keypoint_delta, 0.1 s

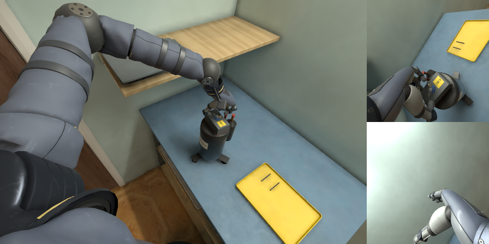R 488 -37 71, 20 6 98, 96 20 -21, 96, tips 15 -12 123, 21 106 124, 4 106 125, -13 107 122, -28 104 102. L 127 498 455, -22 97 9, -95 -19 -25, 35, tips 15 -12 109, 15 -81 110, 6 -43 74, -10 -41 66, -22 -39 59. Base. Head 31 50. Camera 1597, 0 76 65, 100 0 0

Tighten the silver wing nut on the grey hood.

R500500499 L499479499503500499494498499t500499500i500501500m500500500l500500499 B500500500 E499500
